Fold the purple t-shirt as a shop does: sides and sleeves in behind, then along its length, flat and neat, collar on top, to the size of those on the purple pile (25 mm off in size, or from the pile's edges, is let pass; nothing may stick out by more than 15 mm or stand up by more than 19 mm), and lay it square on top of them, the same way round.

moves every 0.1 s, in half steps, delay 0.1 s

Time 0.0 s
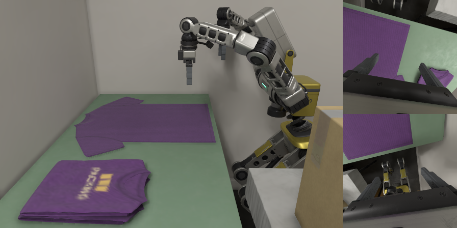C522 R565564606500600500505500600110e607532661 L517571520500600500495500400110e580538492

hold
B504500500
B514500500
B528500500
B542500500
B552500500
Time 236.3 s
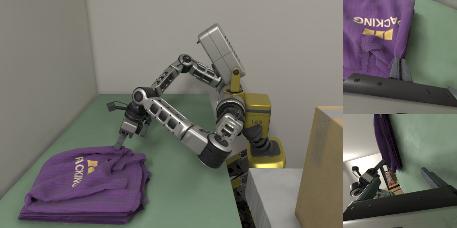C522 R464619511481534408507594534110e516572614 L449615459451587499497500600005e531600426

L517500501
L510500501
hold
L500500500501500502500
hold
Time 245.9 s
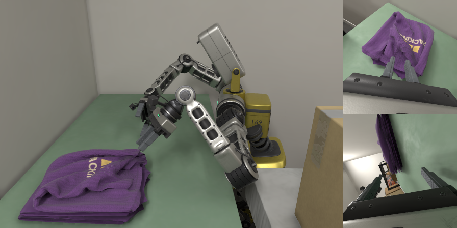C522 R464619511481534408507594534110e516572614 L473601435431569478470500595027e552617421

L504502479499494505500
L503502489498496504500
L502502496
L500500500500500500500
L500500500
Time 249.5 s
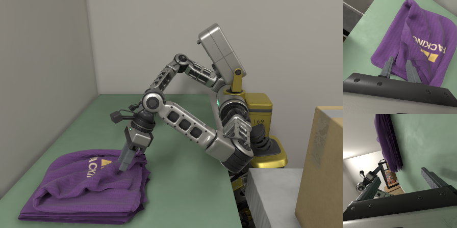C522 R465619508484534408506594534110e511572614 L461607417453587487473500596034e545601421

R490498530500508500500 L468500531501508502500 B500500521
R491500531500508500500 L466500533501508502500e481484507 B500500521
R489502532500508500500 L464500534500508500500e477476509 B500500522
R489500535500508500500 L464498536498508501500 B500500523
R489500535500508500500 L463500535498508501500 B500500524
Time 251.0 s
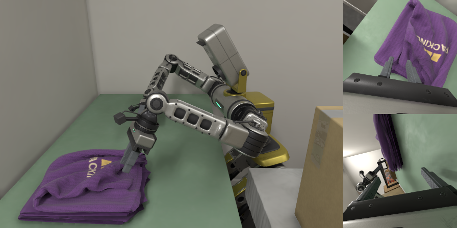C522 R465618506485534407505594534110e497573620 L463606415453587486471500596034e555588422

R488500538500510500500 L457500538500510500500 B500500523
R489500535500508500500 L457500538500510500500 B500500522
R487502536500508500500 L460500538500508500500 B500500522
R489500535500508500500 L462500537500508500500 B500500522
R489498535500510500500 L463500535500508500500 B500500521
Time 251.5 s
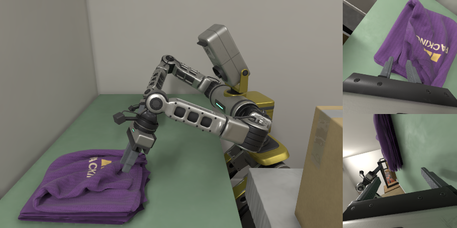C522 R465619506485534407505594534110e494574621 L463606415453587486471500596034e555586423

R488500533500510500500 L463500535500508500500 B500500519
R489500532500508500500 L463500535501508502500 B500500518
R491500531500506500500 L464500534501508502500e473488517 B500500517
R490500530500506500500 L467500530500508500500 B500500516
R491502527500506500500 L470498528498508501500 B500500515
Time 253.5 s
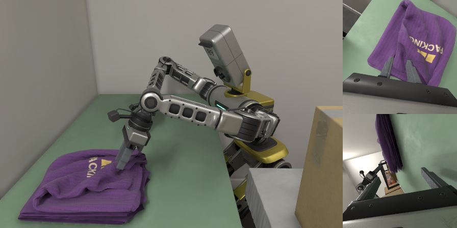C522 R464618510482534408506594534110e490578628 L459606419453587487474500597034e552582431

hold
L503510501501500497500
L503520501501502495500
L503528501501504495500
L504530502501504495500
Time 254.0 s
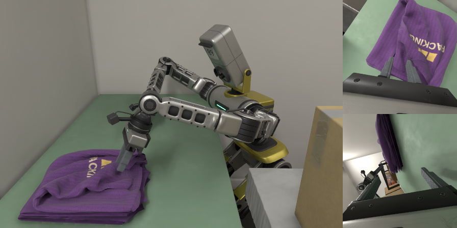C522 R464618510481534408507594534110e490578628 L459609419455588489476500597034e552583431

L505532501501502495500
L504534500501502495500
L503534501501504495500
L503534501
L503534501501502497500
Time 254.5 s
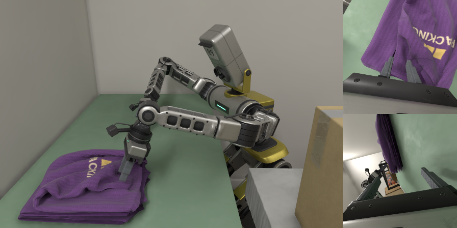C522 R464618510481534408507594533110e490578628 L460618420459591491479500598034e552586430

L502532499501502497500
L500530500
L500526500
L502516499
hold
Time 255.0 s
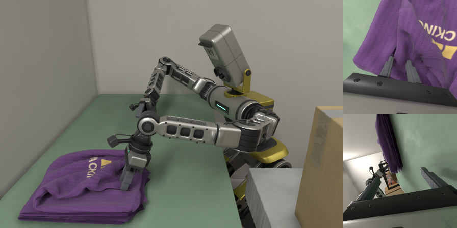C522 R464618510481534408507594534110e490578628 L460626419460591492480500598034e553590429

hold
hold
L498500501500502500496
hold
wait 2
L500500500500500500493
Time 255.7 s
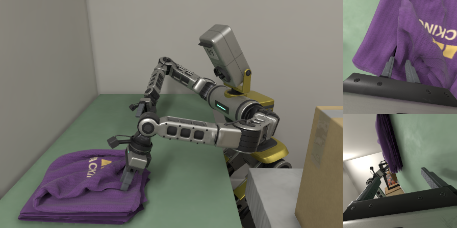C522 R464618510481534408507594533110e490578628 L460626420460591492480500598030e553590428

hold
hold
hold
L500500500500500500494
hold
hold
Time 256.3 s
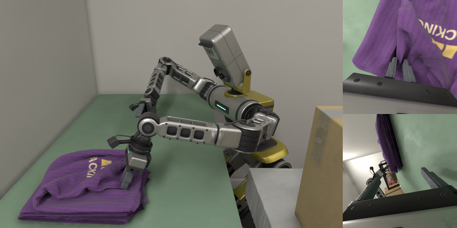C522 R464618510481534408507594533110e490578628 L460626420460591492480500598018e553590428

hold
L500500500500500500494
hold
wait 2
L500500500500500500496
hold
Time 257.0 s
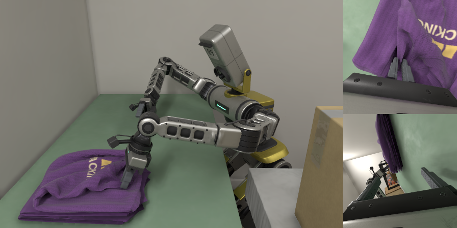C522 R464618510481534408507594533110e490578628 L460626420460591492480500598012e553590428

hold
hold
L500500500500500500495
hold
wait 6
L502490499
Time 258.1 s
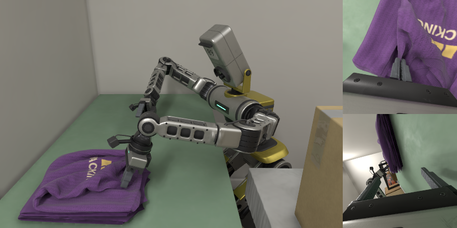C522 R464618510481534408507594533110e490578628 L460626420460591492480500598004e553590428

L502478499501500502500
L502470499499500503500
L502470499498500504500
L503470498499500505500
L504472495
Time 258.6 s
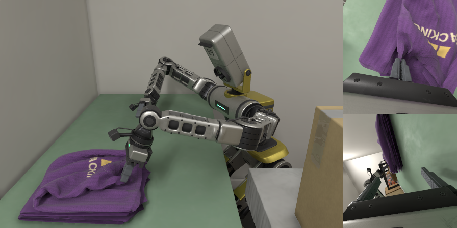C522 R464618510481534408507594533110e490578628 L461620419458590491480500598004e554588429

L502474496500500504500
L502478496
L503482489499500503500
L502486485499500503500
L503486477500502504500
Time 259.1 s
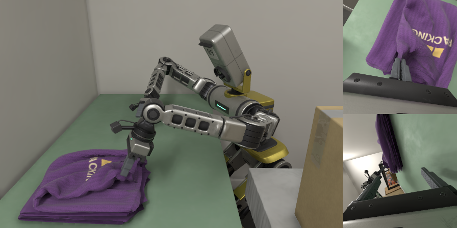C522 R464618510481534408507594533110e490578628 L461614417455589491481500598004e555586428

L502486473499504505500
L501490471
L501492471499504503500
L501496471499504503500
L502498473499502503500
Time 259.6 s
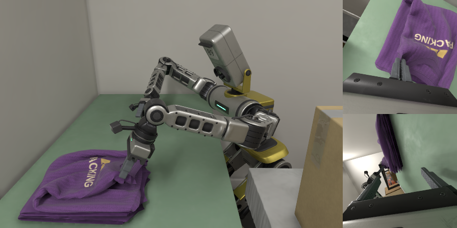C522 R464618510481534408507594533110e490578628 L462611409451587492484500599004e556586428

L501500486
L500500496
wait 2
L500500500500502500500
hold
R500496493500504500493
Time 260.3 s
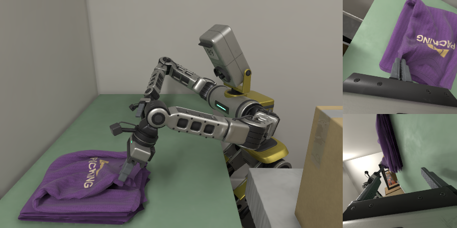C522 R464618510481534408507594533110e490578628 L462611407451587492485500599004e555587428

R503490482502510499500
R504484472503516498493
R504480467503518498500
R504480465504516500492
R504480465504516500500
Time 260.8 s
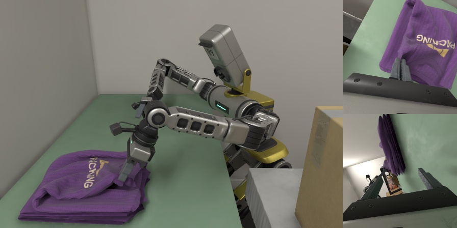C522 R464615505473536411511593534095e487580624 L462611407451587493485500599004e555587428

R505480462506516499492
R503482458505514497500
R502484457506510499492e502464445
R500486458508506498500
R499486456510504496493
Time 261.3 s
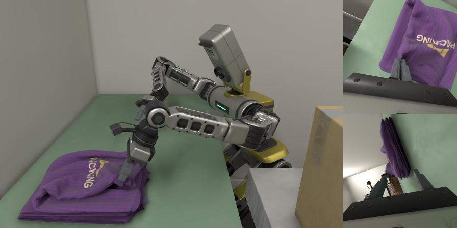C522 R465611494462541417517591538071e485573610 L462611407451587493485500599004e555587428

R498490454509502495500
R499492452511498495492
R499494452513494494500
R497492453513492494493
R496492451513490494500
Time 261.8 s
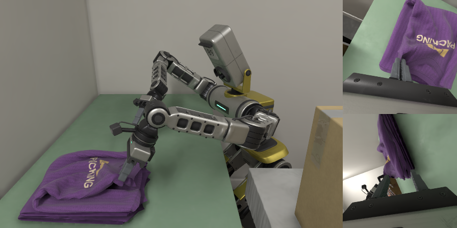C522 R465608480465553422521585548049e489563592 L462611407451587493485500599004e555587428

R498494450515488493494
R499496452516488495500
R499498452516488495497
R499498452514490496500
R500502453514490496496
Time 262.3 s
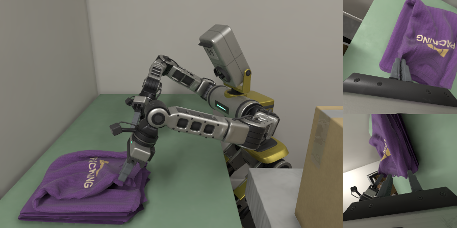C522 R464607467476565428520576562040e487570576 L462611407451587493485500599004e555587428

R498504454512492497500
R499508456510494496500
R499512456510494496500
R498516459511494498500
R498518462509494499500
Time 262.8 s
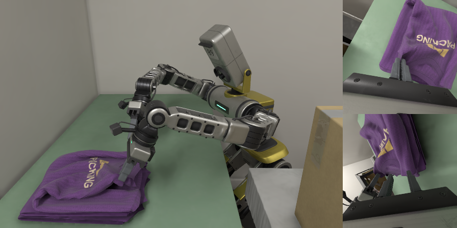C522 R463609455484573434518568571036e490577559 L462611407451587493485500599004e555587428

R498514473506496499497
R499506487
hold
hold
hold
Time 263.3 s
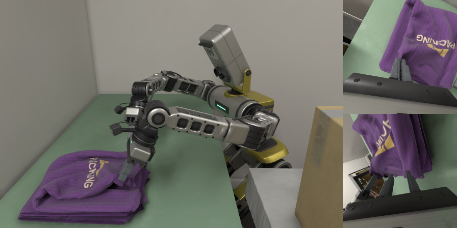C522 R463611450486576436517565574033e493580553 L462611407451587493485500599004e555587428

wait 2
R501508495
R504516488502500499500
R505524485504500500500
R504524488
R503528493502500499500
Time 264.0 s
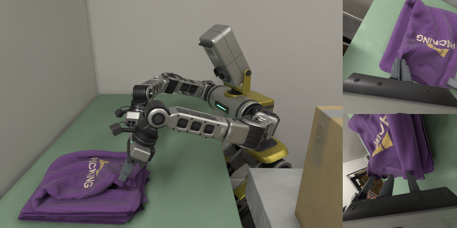C522 R464615448486577438517564575033e494582550 L462611407451587493485500599004e555587428

R501528497502500499500
R502528499503500501500
R503524501503500501500
R502516499502500499500
hold
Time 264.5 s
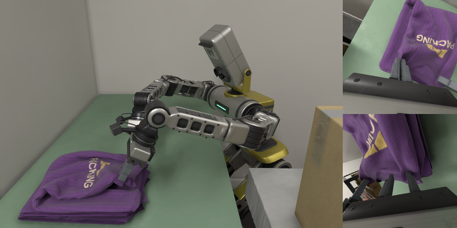C522 R464621447486578439517562576033e494584549 L462611407451587493485500599004e555587428

hold
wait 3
R502500503 L501500497
R502496508
R501496509500498500500 L500500496
R501496509 L500502496
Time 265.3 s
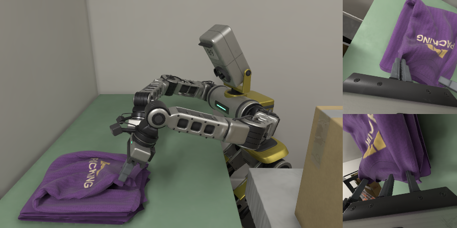C522 R465621448486578439517562576033e493584550 L462611407451587493485500599004e555587428

R502498511500498500500 L500502496
R501498513500498500500
R501500513500498500500 L500500496
R501500513500496500500 L500502496
R501500513497496499500e491490520 L501502495
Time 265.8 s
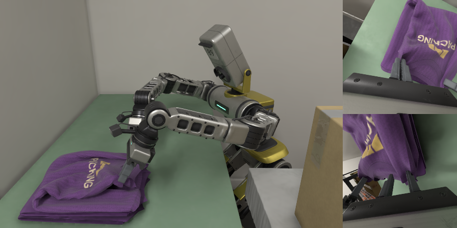C522 R465620451488578439515562577033e491583554 L462611406451587493485500599004e555587428

R501502513 L501502495
R501500513498498501500 L501502495
R501502513 L501502495
R499502514498496501500 L501500495
R501502513 L500500496
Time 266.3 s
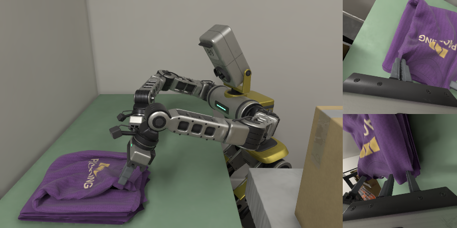C522 R465621455489577437513564576033e489581559 L462612404451587493485500599004e555587428

R501502513499498498500 L500502496
R500502512499498498500
R500504512 L500500496
R502504511498498501500 L500500496
R502502511 L501500497
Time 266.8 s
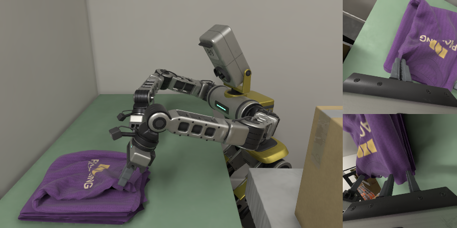C522 R466622458491576436512565575033e486580563 L462612403451587493485500599004e555587428

R499502510500498500500 L501500497
R499502505 L501500497
hold
hold
hold
R501498513496500500503 L502502499
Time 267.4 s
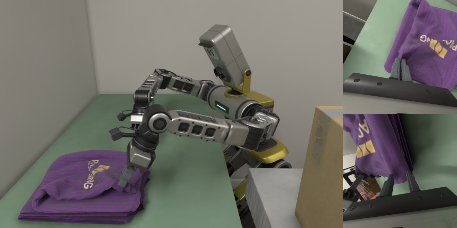C522 R466622460491576436511565575033e485580566 L463612403451587493485500599004e555587428

R502496527491502501507
R501492537489502502500 L503502498
R501494537491502501506 L502502496
R500496538489502502500 L504502495501502502500
R500494538488502503506 L502502496
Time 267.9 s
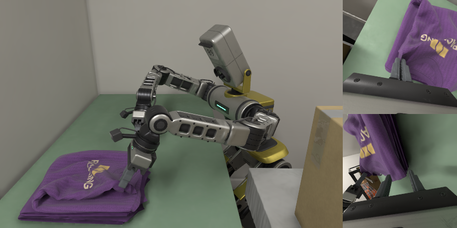C522 R466621467489571430511571570046e483578576 L463613402451587493485500599004e555588428

R502492538488502503500 L502502496
R502494538487504501507 L503504498498500501500
R500494538485506502500 L505504497499502503500
R500494538483506503508 L504504495
R500494538483506503500e510478548 L504502495
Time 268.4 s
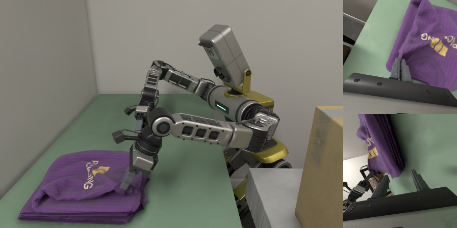C522 R466619479484559421511581558067e482574593 L464613401449586494487500599004e557589426

R499496540483506503508 L502504496
R501496539483504503500 L505504497498502501500
R502498538483502503508 L504504495
R502498538485502502500 L502502496499502503500
R502500538485502502507 L502502496
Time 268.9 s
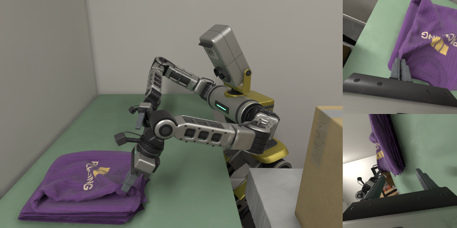C522 R467618488480546414511589545083e484573604 L465614400448585494488500599004e558589426

R501500537484500505500 L505504497
R500502538484500505507 L505504497
R500502538486498504500 L502502496501502502500
R500504535486498504507 L502502496
R502504534485496502500 L502502496
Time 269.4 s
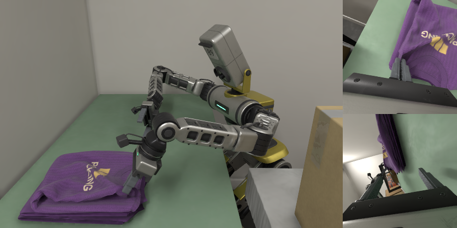C522 R467618499478533408507594532105e482588619 L466615399447585495489500599004e560590425

R501504532487496501505 L503502498
R502504529488496503500 L503502498498502501500
R503504524490496504500 L502502496
R500502516494498501500 L501502497
hold
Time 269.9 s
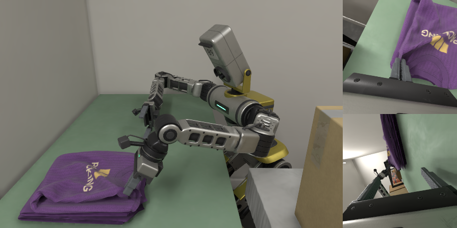C522 R467619507481522404504597522109e485599630 L467616398446584494490500600004e561591424

hold
hold
hold
R496494490502504499492
R496488482506508499484 L501500502
R495486477508510498500e488478472
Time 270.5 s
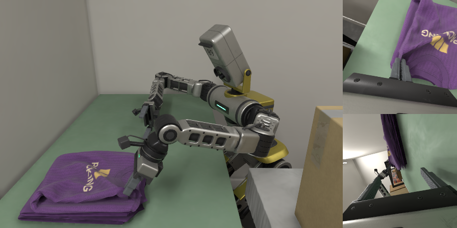C522 R467619506480522405505598522101e485600630 L467616398446584494490500600004e561591424

R495484477506510499491e489472471 L500502500
R493484476506510499500e490472469 L500502500502500499500
R492484472508510498490e489474462 L500502500
R493484469508510498500 L499500503
R492484467508510498491 L499502503
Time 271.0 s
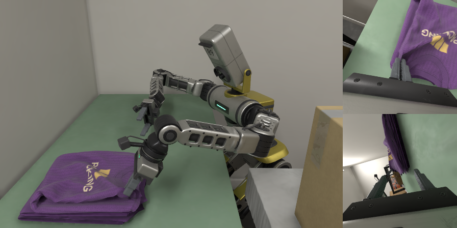C522 R465614499471530409509595528074e481592619 L467616399447585495490500599004e561591424

R491486466510508496500 L500502500499502498500
R493486465510506496492 L500502500
R491488463510504496500
R490490461510502496492 L501502502
R489490460510500496500 L500502500502500499500
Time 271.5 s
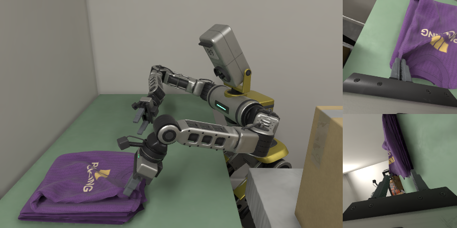C522 R463611490467538413514593535057e480585610 L467616399447585495491500600004e561591424

R490490457510498496493 L498502501
R488492453510498496500 L499502503
R487492452511498498493e509470443 L501502502499500498500
R489492451511498498500e511476442 L500502500
R489492451510498496494e507490442 L498502501
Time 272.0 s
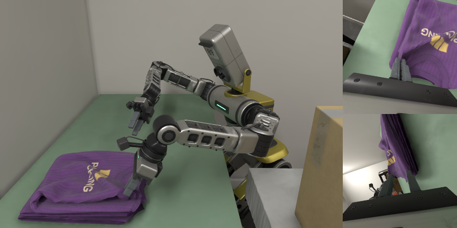C522 R460608476470548418516588545035e482575592 L467617399448586495491500600004e560591424

R488496449510496496500e504502441
R488496449510496496495 L499502503502502499500
R490496450508498498500
R490498450508498498495 L499502503
R491504447508496498500 L498502501499500498500
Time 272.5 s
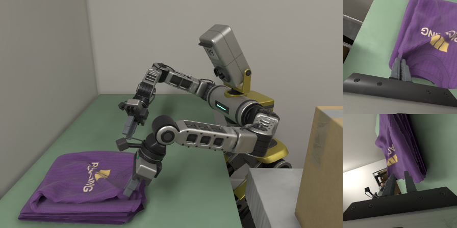C522 R457607464473555421518583552024e483577579 L466617400449586496491499600004e560591424

R492508444508496498496 L500502500
R491514447506498499500
R492516449506498499500 L501500502
R493520458506498499500 L498502501
R495524468 L498502501
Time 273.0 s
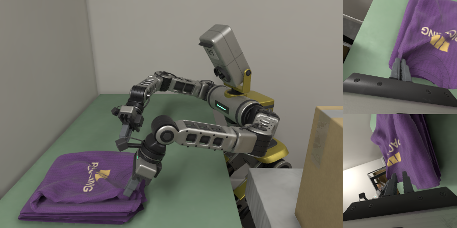C522 R454609450477561424518579559015e487583560 L466618400450586496491500600004e560591425

R496530479502500499500 L499502503501502497500
R497536488502500499497
R498544492503500501500
R500546496503500501500 L500502500
R501530497
